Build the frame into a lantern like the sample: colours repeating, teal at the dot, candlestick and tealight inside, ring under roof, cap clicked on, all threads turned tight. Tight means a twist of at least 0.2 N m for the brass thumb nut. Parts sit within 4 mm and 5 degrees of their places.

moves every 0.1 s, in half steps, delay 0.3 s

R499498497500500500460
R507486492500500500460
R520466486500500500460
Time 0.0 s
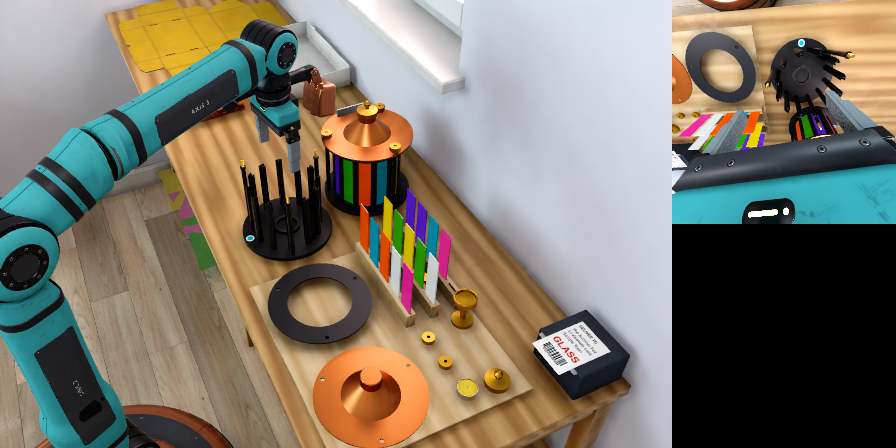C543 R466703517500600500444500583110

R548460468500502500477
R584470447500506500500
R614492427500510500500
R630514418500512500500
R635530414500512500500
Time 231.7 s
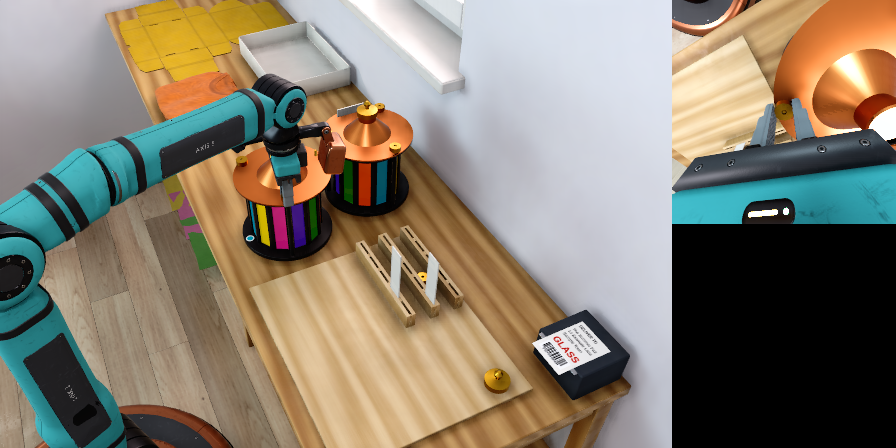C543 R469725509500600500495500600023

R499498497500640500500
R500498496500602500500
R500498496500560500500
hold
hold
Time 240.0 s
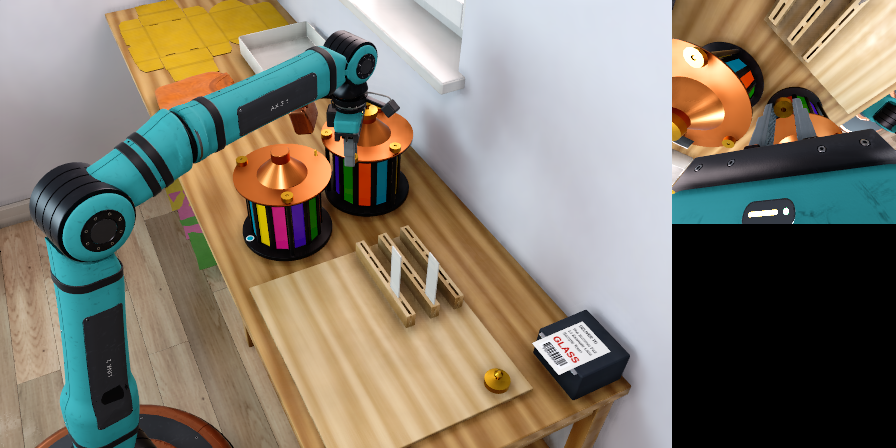C543 R500713529500600499498499400025

R432488567500422500500
R437500561500438500500
R451514546500460500500
R469518526
hold
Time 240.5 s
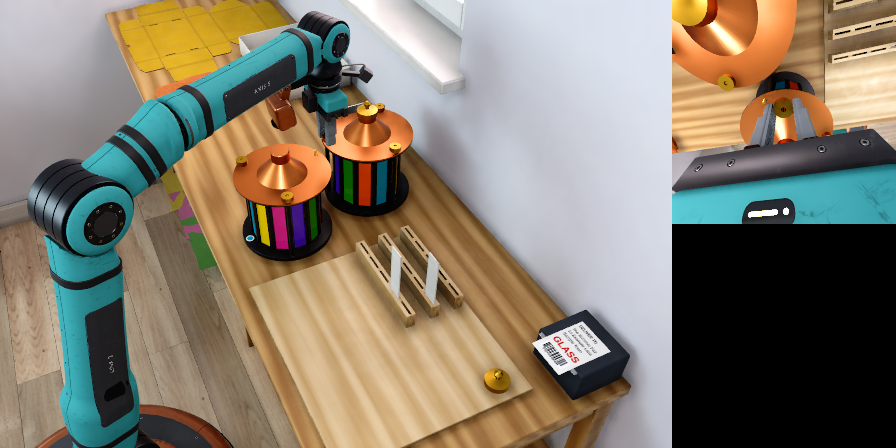C543 R487710542500600500554500416025

R494504503
hold
hold
R499498497
hold
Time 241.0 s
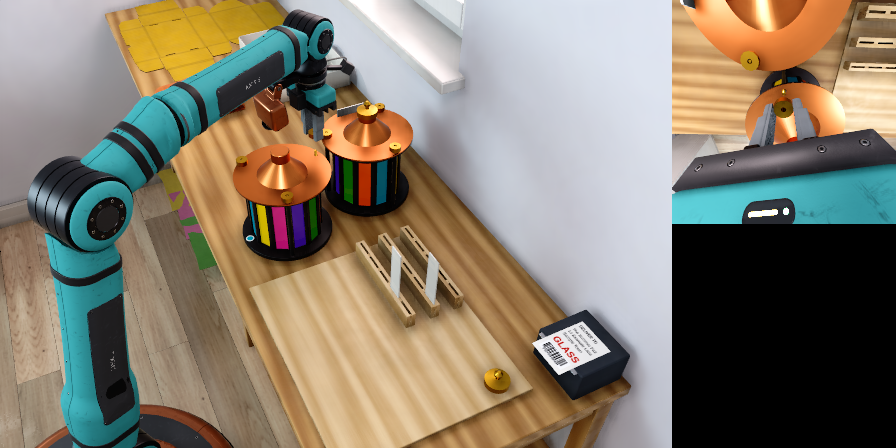C543 R482713547500600500564500423025

hold
hold
R500496496
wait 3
R499514497
R500530496
R500542496
R500544496
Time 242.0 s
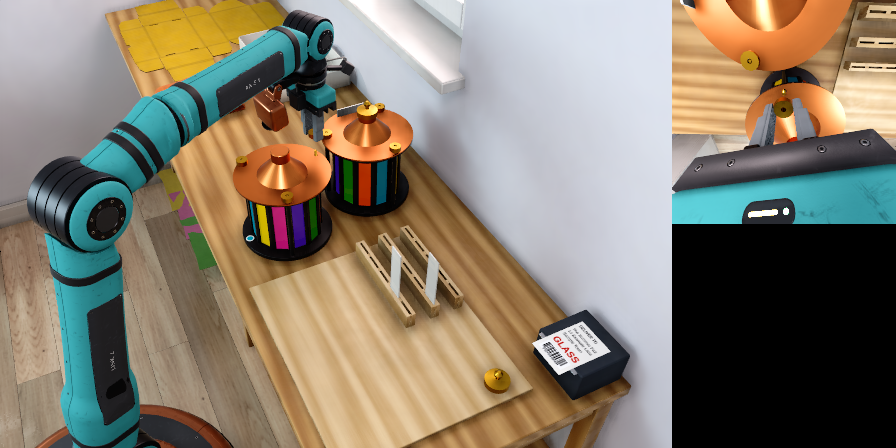C543 R482713547500600500564500423025

R499536497
R499526497
R499514497
hold
hold
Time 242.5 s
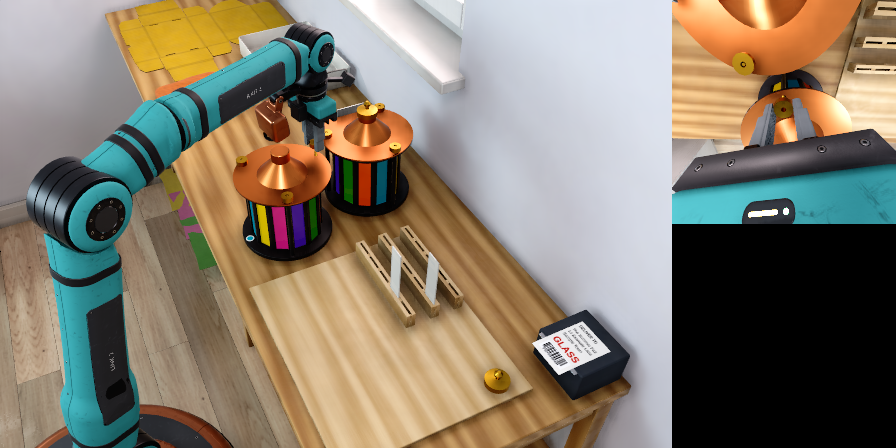C543 R482721547500600500564500423025

hold
hold
R499502497
R499508497
R499508497
R499506497500506500500
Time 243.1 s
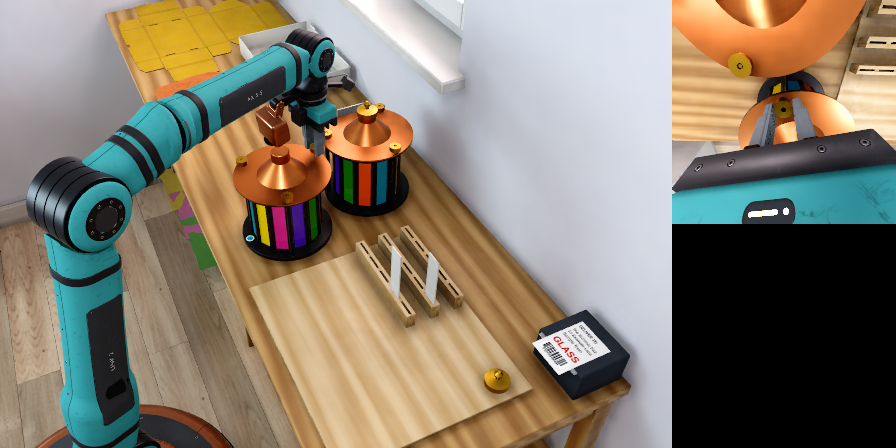C543 R482722547500600500564500423025

R498502499500544500500
R498500499500588500500
R498498499500622500500
R500498500500638500500
R500498500500644500500
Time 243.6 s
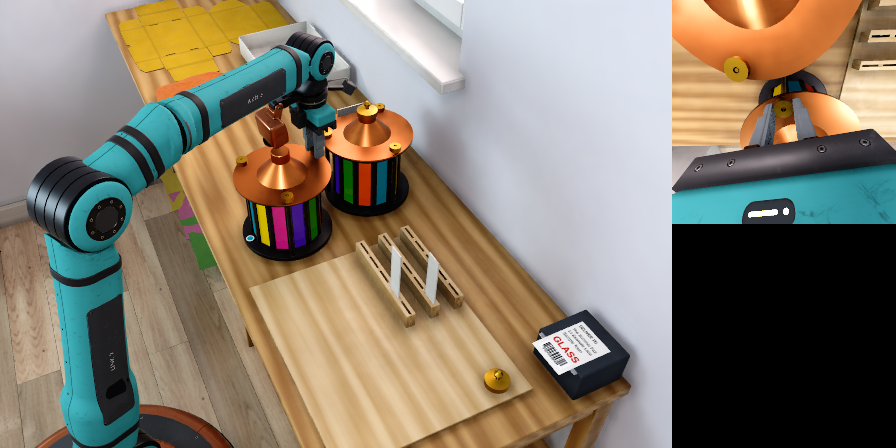C543 R482724547500600500548500412025

R500500500500646500500
R501500498500648500500
R501500498500648500500
R501500498500648500500
R502500497500648500500
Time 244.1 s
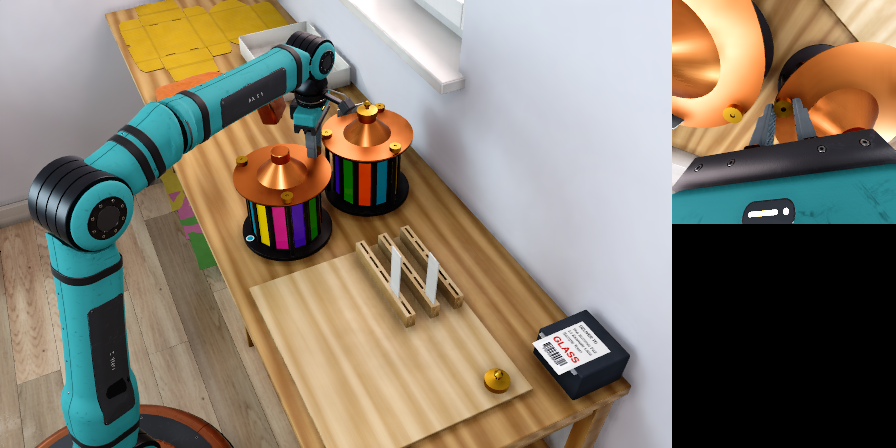C543 R482724547500600500454500411025

R502500497500648500500
R502500497500646500500
R503500495500646500500
R503500495500646500500
R501500494500630500500
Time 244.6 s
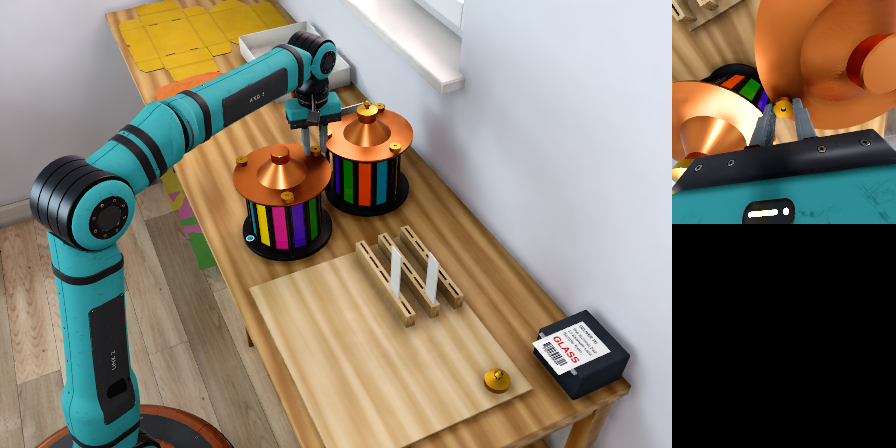C543 R482724548500600500400500492025

R501500494498590499500
hold
hold
hold
hold
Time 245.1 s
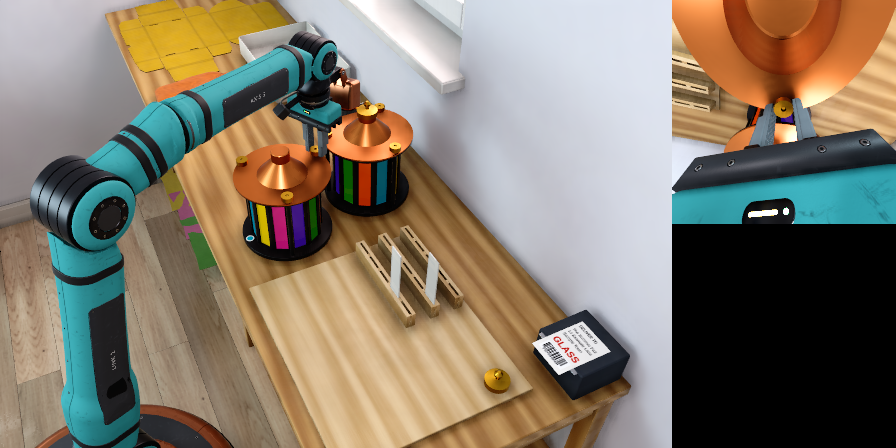C543 R483724548500600500423500564025

hold
R499496497500500500500
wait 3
R500498496500456500510
R499498495500412500509
R499500495500376500500
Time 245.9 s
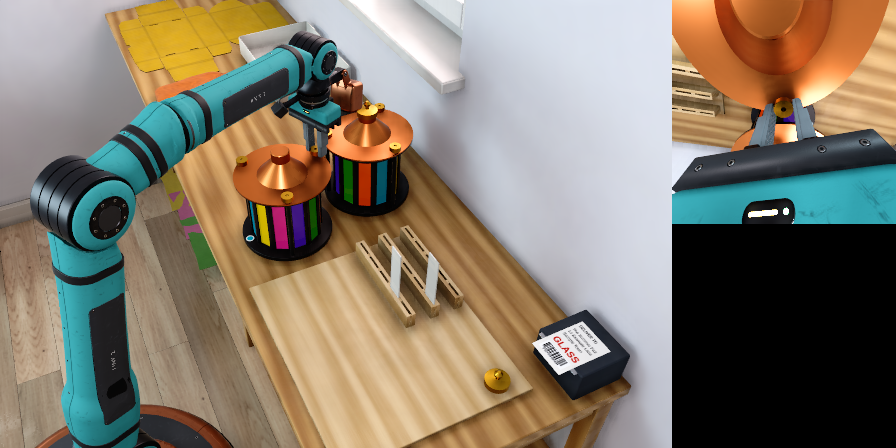C543 R483724548500600500425500566025

R498498496500364500500
R498498496500360500500
R498498496500358500500
R499498497500358500500
R499498497500358500500
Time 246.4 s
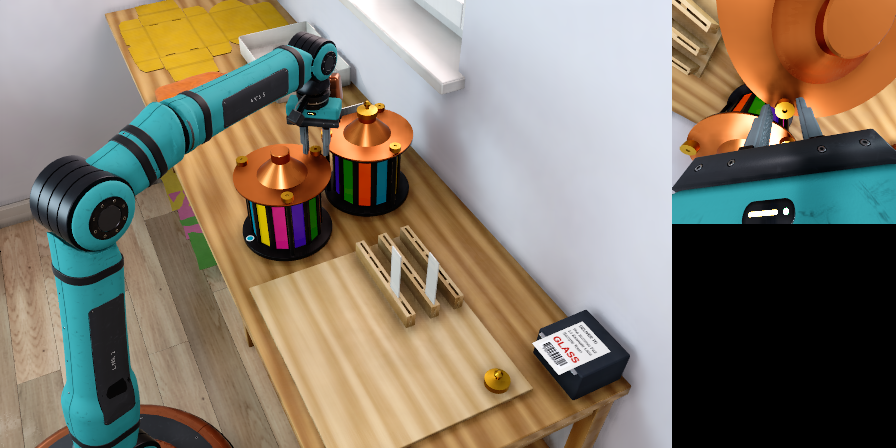C543 R483724547500600500400500498034

R499498497500358500500
R499496497500358500500
R498496496500358500500
R499496497500356500500
R499498497500356500500
